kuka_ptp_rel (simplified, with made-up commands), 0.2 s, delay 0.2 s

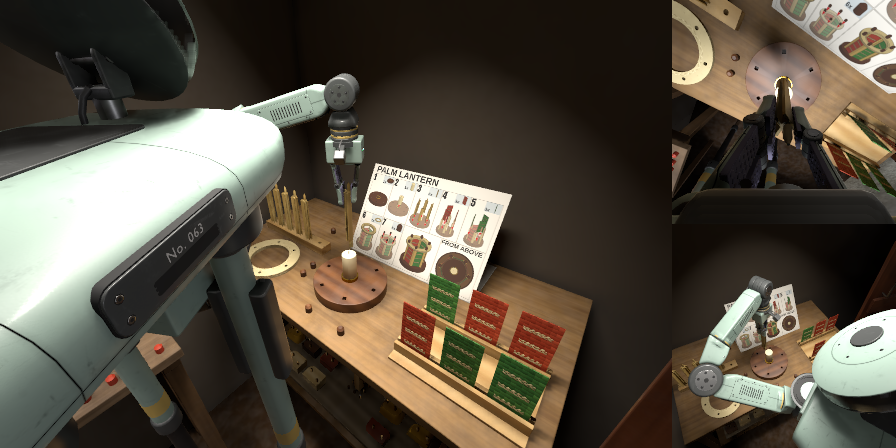R joints -33 113 62 113 57 104 90, 546 -192 285, 0 0 -100, 1 -100 0, 17. Torso joints 613. Base. Camera -148 -327 631, 83 21 -52, 20 -98 -7

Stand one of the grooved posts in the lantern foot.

PTP_REL {A1 4.51, A2 -2.27, A3 2.90, A4 3.77, A5 2.89, A6 -2.56, A7 3.46}
GRIP(0.2)
